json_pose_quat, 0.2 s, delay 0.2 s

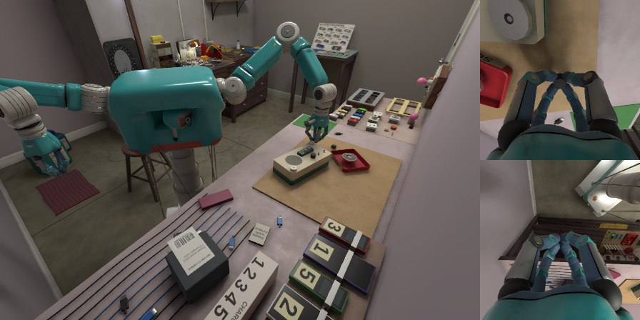R 368 -318 177, 0 0 -100, 3 100 0, 5, tips 0 -9 124, 9 0 124, 0 9 123, -9 0 123. L 186 626 51, 1 0 -100, -30 -95 0, 14, tips 0 15 122, 15 0 122, 0 -13 122, -13 0 122. Base. Camera 984 138 598, -79 13 -60, 18 98 -2
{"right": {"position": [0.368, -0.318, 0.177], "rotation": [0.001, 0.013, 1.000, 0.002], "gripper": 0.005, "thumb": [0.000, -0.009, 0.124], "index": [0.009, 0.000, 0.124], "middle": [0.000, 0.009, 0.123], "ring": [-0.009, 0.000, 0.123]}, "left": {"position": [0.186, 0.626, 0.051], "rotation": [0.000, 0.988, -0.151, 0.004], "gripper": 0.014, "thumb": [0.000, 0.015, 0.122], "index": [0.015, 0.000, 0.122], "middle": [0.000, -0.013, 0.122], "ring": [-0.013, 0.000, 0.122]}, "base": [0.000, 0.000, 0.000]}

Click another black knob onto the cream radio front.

{"right": {"position": [0.369, -0.318, 0.177], "gripper": 0.004, "thumb": [0.000, -0.009, 0.123], "index": [0.010, 0.000, 0.123]}, "left": {"position": [0.237, 0.605, 0.107], "rotation": [0.003, 0.987, -0.161, 0.002], "gripper": 0.000, "thumb": [0.000, 0.003, 0.116], "index": [-0.002, 0.000, 0.113], "middle": [0.000, 0.005, 0.112], "ring": [0.003, 0.000, 0.113]}}
